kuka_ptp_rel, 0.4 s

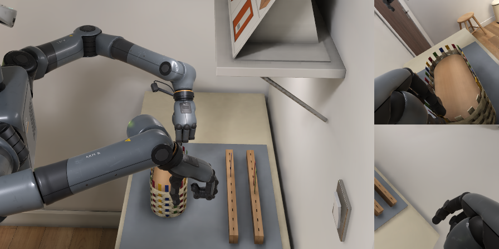R joints 117 113 -106 106 -82 62 -166, 517 -372 305, 0 0 -100, 100 0 0, 45, tips 17 5 123, 27 88 125, 6 44 74, -13 40 67. L joints 69 63 -65 99 121 -60 -48, 556 95 129, -7 -9 -99, -3 100 -9, 0, tips 16 -39 123, 24 -56 124, 6 -45 63, -14 -42 57. Torso joints 585. Base. Camera 332 -1339 1134, 14 83 -54, 99 -17 0

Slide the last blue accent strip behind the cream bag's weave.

R: PTP_REL {A1 0.03, A2 0.12, A3 0.02, A4 0.09, A5 -0.01, A6 0.03, A7 -0.02}
R: GRIP(44.7)
L: PTP_REL {A1 1.38, A2 1.69, A3 0.82, A4 1.79, A5 -0.25, A6 0.48, A7 4.27}
L: GRIP(3.7)
L: SET_thumb({thumb_x 0.0, thumb_y 4.0, thumb_z 1.0})
L: SET_index({index_x 0.5, index_y -2.9, index_z 0.9})
L: SET_middle({middle_x 0.0, middle_y 1.0, middle_z 9.5})
L: SET_ring({ring_x 0.1, ring_y 1.6, ring_z 7.8})
